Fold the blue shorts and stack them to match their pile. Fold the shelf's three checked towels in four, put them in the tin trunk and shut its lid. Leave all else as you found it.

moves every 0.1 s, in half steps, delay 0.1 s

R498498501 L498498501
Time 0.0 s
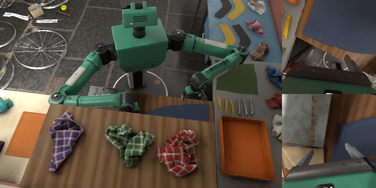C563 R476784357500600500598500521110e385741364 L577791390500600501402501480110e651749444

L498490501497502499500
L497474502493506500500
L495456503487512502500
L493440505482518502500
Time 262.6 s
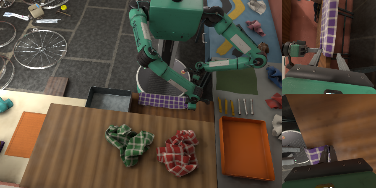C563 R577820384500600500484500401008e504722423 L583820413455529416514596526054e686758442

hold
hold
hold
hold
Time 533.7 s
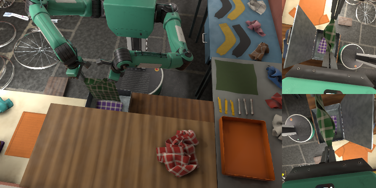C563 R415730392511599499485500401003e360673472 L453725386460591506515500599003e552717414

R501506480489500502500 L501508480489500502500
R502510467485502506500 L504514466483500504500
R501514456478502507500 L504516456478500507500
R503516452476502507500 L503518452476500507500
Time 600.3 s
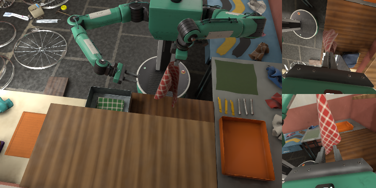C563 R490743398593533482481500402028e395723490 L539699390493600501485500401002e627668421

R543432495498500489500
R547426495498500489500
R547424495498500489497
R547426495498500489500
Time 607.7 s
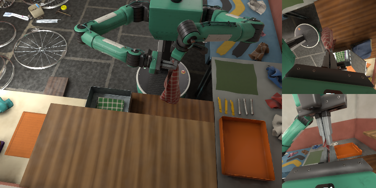C563 R540704391598510482481500402006e414710458 L539699390494600504444500417002e625672418

hold
hold
hold
hold
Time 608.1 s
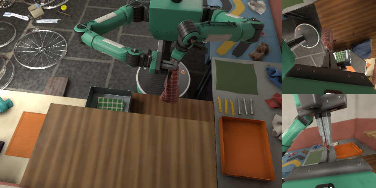C563 R540704391598510482481500402006e414710458 L539699390494600504444500417002e625672418

hold
hold
hold
hold
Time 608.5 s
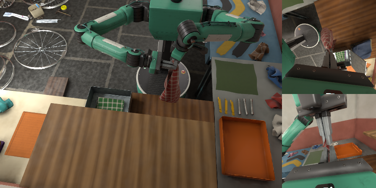C563 R540704391598510482481500402006e414710458 L539699390494600504444500417002e625672418

hold
hold
hold
hold
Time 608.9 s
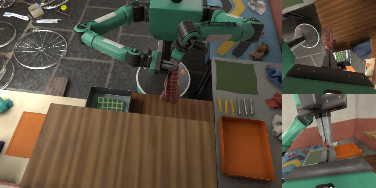C563 R540704391598510482481500402006e414710458 L539699390494600504444500417002e625672418

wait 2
R501508502
R498518501
R496530501
R494536502e494524502
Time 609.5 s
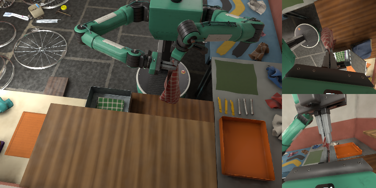C563 R540706391598510482481500402006e414712458 L539699390494600504444500417002e625672418

R492540503e492522506
R493542505
R492542503
R491540501
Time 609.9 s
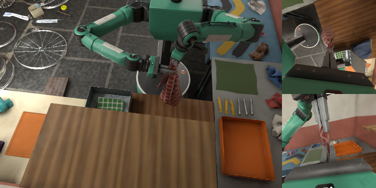C563 R538715391598510482481500402006e412717459 L539699390494600504444500417002e625672418

R491542501
R491540501
R491540501
R491540501
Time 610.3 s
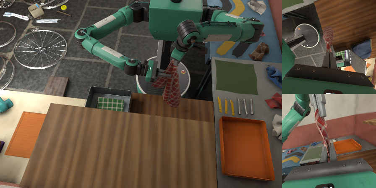C563 R535724391598510482482500402006e411723461 L539699390494600504444500417002e625672418

R493540500
R493542500499502503500
R494542499
R497540499501500504500
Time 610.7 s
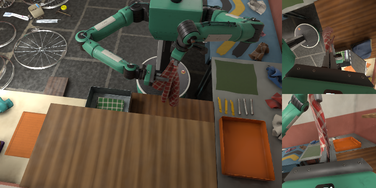C563 R533733391598511481481500402006e410729462 L539699390494600504444500417002e625672418

R497538499
R499532498
R500526500499500503500
R501516502
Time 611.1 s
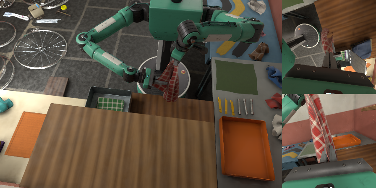C563 R532741390597513481481500402006e410733462 L539699390494600504444500417002e625672418

R501508502
Re502492496
R501498502
hold
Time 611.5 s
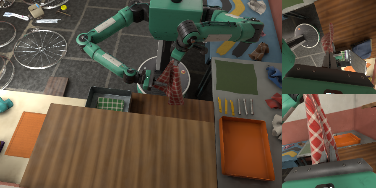C563 R532744390597514481481500402006e410733462 L539699390494600504444500417002e625672418

hold
hold
hold
hold
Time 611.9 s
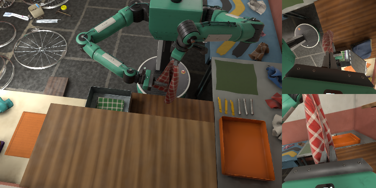C563 R532744390597514481481500402006e410733462 L539699390494600504444500417002e625672418

hold
hold
hold
hold
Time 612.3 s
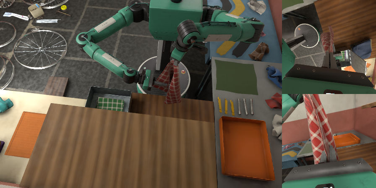C563 R532744390597514481481500402006e410733462 L539699390494600504444500417002e625672418

hold
hold
hold
hold
